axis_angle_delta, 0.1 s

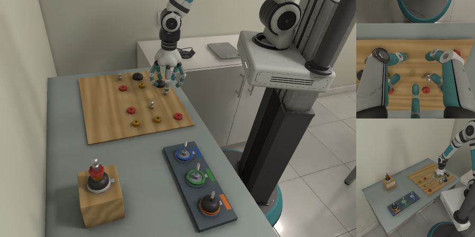R 453 76 99, 0 1 -100, 52 86 1, 76, tips 0 -46 146, 44 -14 147, 27 37 147, -27 37 147, -44 -15 146. Base. Camera 410 991 668, -2 -77 -64, -100 -5 8

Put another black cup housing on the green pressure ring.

position: 1.9 -5.4 -0.4; rotation: -0.87 -0.47 -0.12 0.5; gripper: 7.5; thumb: 0.0 0.0 0.0; index: 0.0 0.0 0.0; middle: 0.0 -0.1 0.0; ring: 0.0 0.0 0.0; little: 0.1 0.0 0.0
base: 0.0 0.0 0.0
